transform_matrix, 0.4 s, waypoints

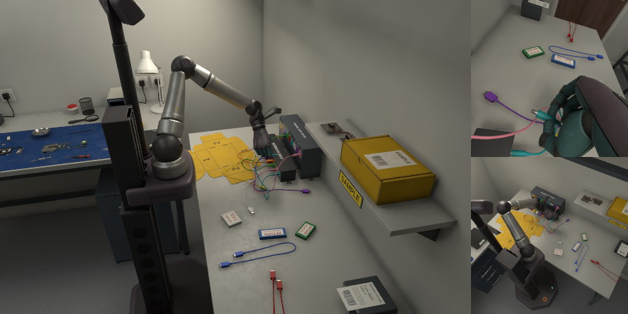R 502 68 994, 33 -9 -94, -25 -97 0, 0, tips 18 36 105, 19 55 107, 7 45 63, -10 43 56, -22 42 51. Base. Camera 146 -1200 1819, 13 84 -53, 98 -17 -4
matrix: 0.912 -0.246 0.327 0.502 -0.230 -0.969 -0.088 0.068 0.339 0.005 -0.941 0.994; gripper: 0.000; thumb: 0.018 0.036 0.105; index: 0.019 0.055 0.107; middle: 0.007 0.045 0.063; ring: -0.010 0.043 0.056; little: -0.022 0.042 0.051
base: 0.000 0.000 0.000

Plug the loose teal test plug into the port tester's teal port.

matrix: 0.931 -0.055 0.362 0.542 -0.052 -0.998 -0.019 0.177 0.362 -0.001 -0.932 0.983; thumb: 0.020 0.050 0.098; index: 0.022 0.043 0.100; ring: -0.010 0.044 0.056; little: -0.021 0.041 0.051
